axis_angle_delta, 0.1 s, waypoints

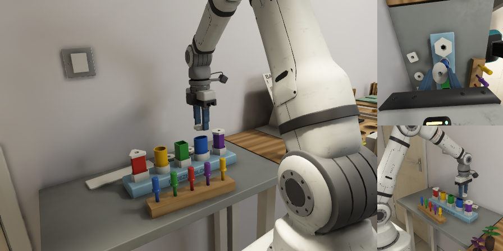R 547 -146 148, 1 0 -100, -100 9 -1, 36. Base. Camera -94 346 409, 78 -54 -31, -58 -81 -6

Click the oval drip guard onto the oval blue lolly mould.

position: -1.1 1.3 -0.5; rotation: 0.56 0.56 0.61 0.6; gripper: 2.7
base: 0.0 0.0 0.0
